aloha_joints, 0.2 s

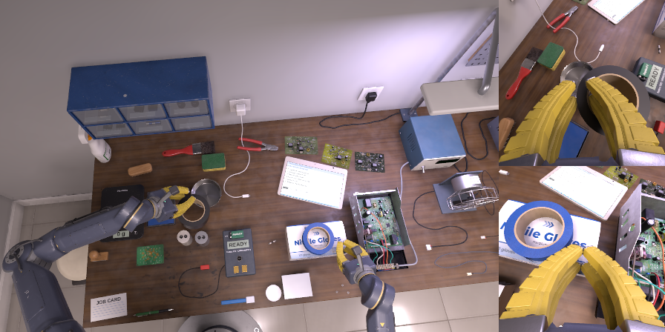R joints 18 39 -18 108 -146 73 -32, 626 -273 84, 59 46 -67, 61 -79 0, 0. L joints 26 60 -33 127 -151 73 2, 555 292 167, 61 -34 -72, -49 -87 -1, 15. Camera 322 -41 1312, 35 15 -93, 39 -92 0
[0.456, 1.039, -0.581, 2.225, -2.631, 1.276, 0.041, 0.14, 0.318, 0.682, -0.316, 1.880, -2.545, 1.276, -0.567, 0.00]

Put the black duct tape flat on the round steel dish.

[0.459, 1.039, -0.581, 2.224, -2.628, 1.279, 0.040, 0.00, 0.316, 0.681, -0.317, 1.878, -2.545, 1.275, -0.567, 0.00]
